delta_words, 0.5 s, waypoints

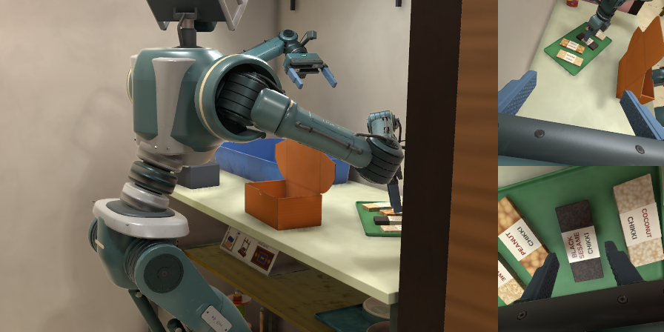R 372 437 1817, 20 98 -1, -7 1 -100, 61. L 203 163 2218, 39 58 -72, -88 0 -48, 110. Base. Camera 1231, 0 18 98, 100 0 0

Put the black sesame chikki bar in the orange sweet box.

R right 6 down 34 near 1 tipaway 0 L right 0 B500500500
